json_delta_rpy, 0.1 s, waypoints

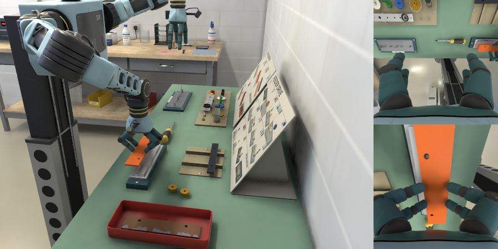R 329 -173 61, 0 0 -100, -100 1 0, 32, tips 19 -24 109, 19 24 110, -19 25 110, -19 -23 109. L 381 199 355, 0 0 -100, 0 -100 0, 112, tips 19 66 131, 19 -66 131, -19 -66 131, -19 66 131. Base. Camera 638 -1050 577, -16 90 -41, 98 18 0

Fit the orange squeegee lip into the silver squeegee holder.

{"right": {"position": {"x": -0.6, "y": 0.0, "z": -7.5}, "rotation": {"roll": -0.1, "pitch": 0.5, "yaw": -0.9}, "grip": 0.15, "thumb": {"thumb_x": 0.0, "thumb_y": 5.9, "thumb_z": -3.0}, "index": {"index_x": 0.0, "index_y": -11.0, "index_z": -6.0}, "middle": {"middle_x": 0.0, "middle_y": -13.0, "middle_z": -7.1}, "ring": {"ring_x": 0.0, "ring_y": 15.0, "ring_z": -8.1}}, "left": {"position": {"x": 0.1, "y": 0.4, "z": -0.4}}, "base": {"forward": -0.3, "left": 0.0, "turn_left": 0.0}}
